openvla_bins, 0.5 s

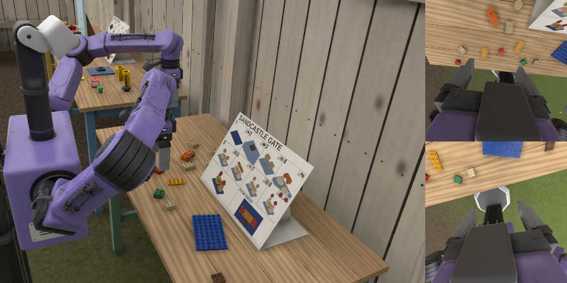R -152 44 1068, -6 89 46, 39 45 -81, 94. L -161 -160 1414, -6 89 46, 39 45 -81, 94. Base. Camera 1551, 6 -89 -46

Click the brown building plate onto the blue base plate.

128 128 128 128 128 128 255 129 129 127 128 128 128 255 112 129 90
